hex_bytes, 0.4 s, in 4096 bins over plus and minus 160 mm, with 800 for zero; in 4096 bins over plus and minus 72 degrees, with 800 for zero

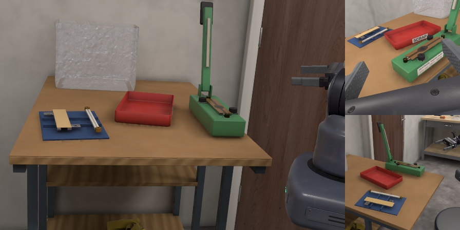R 374 183 1200, -88 14 46, 44 -15 88, 110. Base. Camera 402, 2 26 96, 100 -8 0

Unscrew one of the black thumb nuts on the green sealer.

7FF803801800800800000A3BADF800
